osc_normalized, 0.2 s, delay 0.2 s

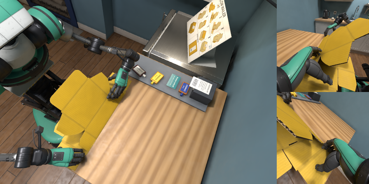R 524 -239 869, -5 19 -98, 90 44 3, 66, tips 16 7 125, 21 86 126, 5 91 126, -12 86 122, -28 88 109. L 499 126 913, -50 -43 -75, -55 83 -11, 96, tips 15 12 123, 21 -113 121, 5 -104 126, -12 -106 122, -28 -105 102. Base. Camera 816 -235 1724, -17 45 -87, 88 46 6

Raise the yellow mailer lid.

[0.000, 0.000, 0.000, 0.000, 0.000, 0.000, -0.32, 0.000, 0.000, 0.000, 0.000, 0.000, 0.000, -0.003, -0.011, 0.000, 0.000, 0.000, 0.000, 0.000, 0.000, 0.000, 0.000, 0.000, 0.000, 0.000, 0.000, 0.000, -1.00, 0.000, 0.000, 0.000, 0.000, 0.014, 0.005, 0.000, 0.000, 0.000, 0.000, 0.000, 0.000, 0.000, 0.000, 0.000, 0.000, 0.000, 0.000]
